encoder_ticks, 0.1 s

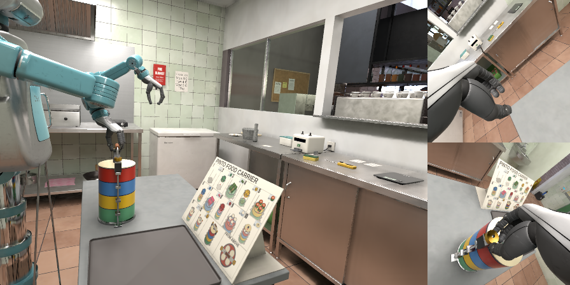R joints 77 -4 -99 95 54 -115 145, 374 19 1054, -1 0 -100, 68 -74 -1, 13, tips 14 36 123, 23 69 125, 6 59 123. L joints 80 38 -54 84 54 -87 35, 598 250 1258, 0 0 -100, -100 0 0, 28, tips 15 -25 125, 21 -68 126, 4 -69 125. Torso joints 468. Base. Camera 273 -1104 1279, 45 88 -16, 89 -45 6
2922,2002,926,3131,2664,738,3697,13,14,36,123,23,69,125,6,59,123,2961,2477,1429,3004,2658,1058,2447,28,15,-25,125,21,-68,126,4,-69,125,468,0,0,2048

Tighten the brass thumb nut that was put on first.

2924,2000,927,3126,2663,738,3697,0,20,46,120,22,60,123,6,59,123,2961,2477,1429,3002,2658,1059,2446,28,15,-25,125,21,-68,126,4,-69,125,468,0,0,2048
